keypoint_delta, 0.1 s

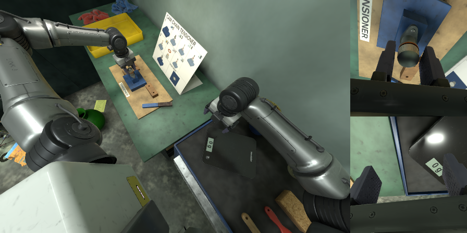R 170 438 179, 0 100 0, 63 0 -78, 94. L -265 515 529, 0 100 0, 73 0 68, 38. Base. Camera 638, 0 92 40, 100 0 0

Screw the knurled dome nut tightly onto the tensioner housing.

L500500500498500501501500498 B500500500
